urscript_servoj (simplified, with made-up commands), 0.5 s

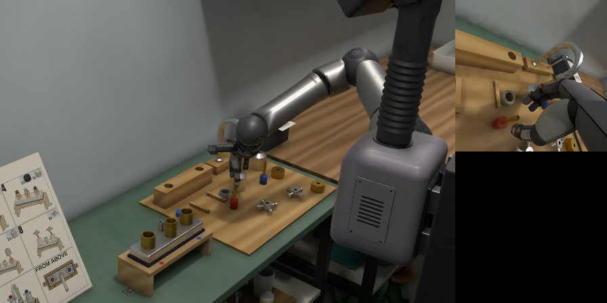R joints 114 54 47 118 -121 -82 126, 470 -241 95, 1 0 -100, 55 -84 0, 31, tips 12 17 104, 20 61 106, 5 61 105, -8 34 55. Torso joints 772. Base. Camera -210 1127 928, 41 -79 -45, -87 -49 7
servoj([1.9980, 0.9433, 0.8156, 2.0642, -2.1190, -1.4383, 2.1919])
rq_move(156)
set_thumb([0.012, 0.017, 0.104])
set_index([0.020, 0.061, 0.106])
set_middle([0.005, 0.061, 0.105])
set_ring([-0.008, 0.034, 0.055])
set_torso([0.772])
set_base([0.000, 0.000, 0.0000])

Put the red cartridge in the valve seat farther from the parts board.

servoj([1.9303, 0.9130, 0.7890, 2.0336, -2.1723, -1.3935, 2.2466])
set_index([0.020, 0.061, 0.105])
set_ring([-0.008, 0.034, 0.056])
set_base([0.000, 0.000, -0.0001])
